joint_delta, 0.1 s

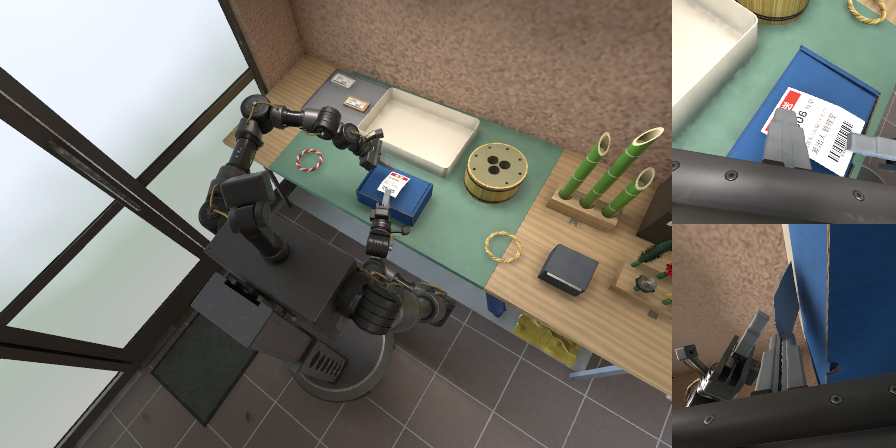R joints 25 21 -84 127 71 -33 -98, 489 -47 117, 94 34 -3, -2 -2 -100, 0. L joints 94 25 -99 101 -37 -3 -84, 577 -12 152, 24 -66 -71, -94 -34 0, 0. Torso joints 683. Base. Camera -74 -412 1217, 30 37 -88, 53 -83 -17

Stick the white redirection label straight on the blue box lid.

R482504511484475517520502 L469473489466522485477501 B500500500
